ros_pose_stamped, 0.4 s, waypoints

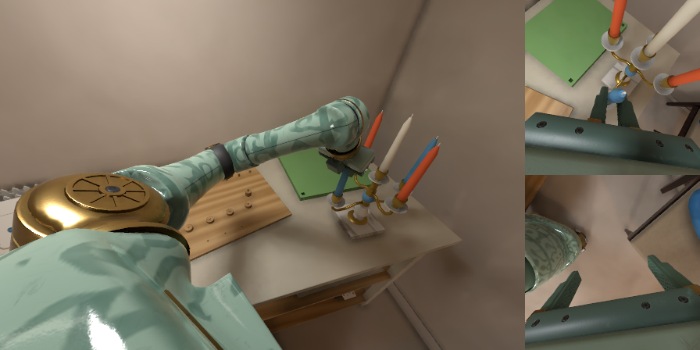R 304 -399 772, 0 0 -100, 58 -82 0, 110. L 541 221 1067, 57 1 -82, 2 -100 0, 16. Base. Head 50 41. Camera 117 65 1390, 48 58 -66, 77 -64 0
right_pose: {position: {x: 0.3039, y: -0.3992, z: 0.7716}, orientation: {x: 0.953, y: 0.304, z: 0.001, w: 0.000}}
right_gripper: {position: 0.1100}
left_pose: {position: {x: 0.5408, y: 0.2207, z: 1.0674}, orientation: {x: -0.954, y: -0.010, z: -0.300, w: 0.004}}
left_gripper: {position: 0.0163}
base: {forward: 0.0000, left: 0.0000, turn_left: 0.000}
head: {pan: 0.874, tilt: 0.717}

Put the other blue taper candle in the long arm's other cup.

right_pose: {position: {x: 0.3039, y: -0.3991, z: 0.7716}, orientation: {x: 0.953, y: 0.304, z: 0.001, w: 0.000}}
left_pose: {position: {x: 0.5408, y: 0.2206, z: 1.0640}, orientation: {x: -0.955, y: -0.010, z: -0.296, w: 0.004}}
left_gripper: {position: 0.0353}
